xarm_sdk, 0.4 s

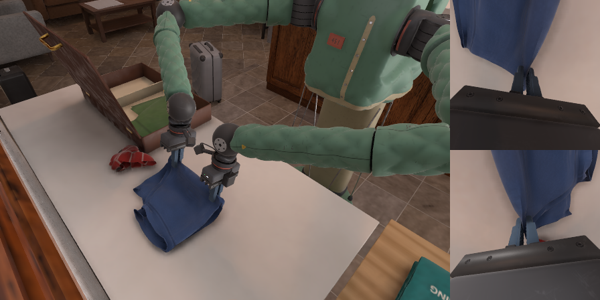R 800 -195 75, 23 3 -97, 97 -1 23, 7. L 801 1 74, 23 -3 -97, -97 0 -23, 8. Base. Camera 1146 394 736, -52 -53 -67, -72 69 1
right.set_servo_cartesian([800.0, -194.6, 74.7, 166.6, -1.8, 90.0])
right.set_gripper_position(56)
left.set_servo_cartesian([801.2, 0.9, 74.1, -166.5, -1.7, -90.3])
left.set_gripper_position(58)
base.move(0.0, 0.0, 0.0)

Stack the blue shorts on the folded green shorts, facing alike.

right.set_servo_cartesian([813.2, -194.4, 122.4, 167.7, -1.8, 90.0])
right.set_gripper_position(36)
left.set_servo_cartesian([814.7, 0.6, 122.6, -167.7, -1.7, -90.3])
left.set_gripper_position(32)
